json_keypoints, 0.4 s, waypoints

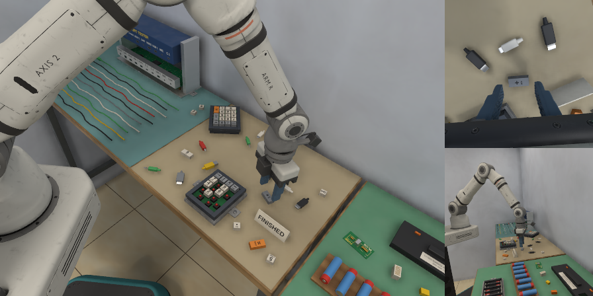R 249 -510 864, 0 1 -100, -87 -50 0, 47. Base. Camera -259 -408 1479, 72 3 -69, 9 -100 4
{"arm": {"points": [248.7, -511.0, 984.1, 277.6, -493.5, 864.2, 219.8, -526.4, 863.9]}, "base": [0.0, 0.0, 0.000]}

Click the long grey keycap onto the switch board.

{"arm": {"points": [249.3, -509.6, 959.1, 278.3, -492.6, 839.2, 220.3, -525.3, 839.0]}}
